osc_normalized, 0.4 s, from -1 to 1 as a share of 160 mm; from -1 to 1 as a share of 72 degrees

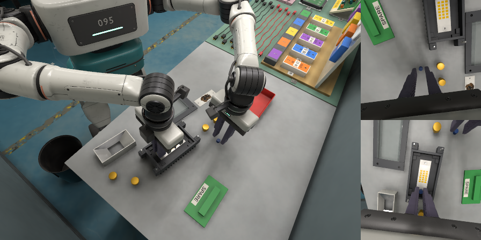R 536 -27 57, 0 0 -100, 99 16 0, 12. L 583 175 34, 0 0 -100, -99 -16 0, 25. Base. Camera 763 -142 613, -43 34 -84, 53 85 7

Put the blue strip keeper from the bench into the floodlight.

[0.003, 0.008, -0.055, 0.000, 0.000, 0.000, 1.00, 0.005, -0.007, -0.107, 0.000, 0.000, 0.000, 0.61, 0.000, 0.000, 0.000]
